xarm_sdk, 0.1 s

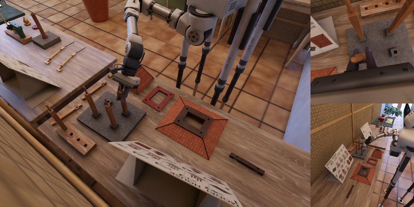R 713 -37 158, 57 14 -81, 25 -97 0, 17. Base. Camera 953 447 776, -43 -45 -78, -73 68 0
arm.set_servo_cartesian([713.3, -36.7, 158.2, -180.0, -35.8, 14.2])
arm.set_gripper_position(133)
base.move(0.0, 0.0, 0.0)

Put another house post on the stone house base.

arm.set_servo_cartesian([713.1, -36.6, 155.6, -180.0, -35.8, 14.2])
arm.set_gripper_position(295)
base.move(0.1, 0.0, 0.0)
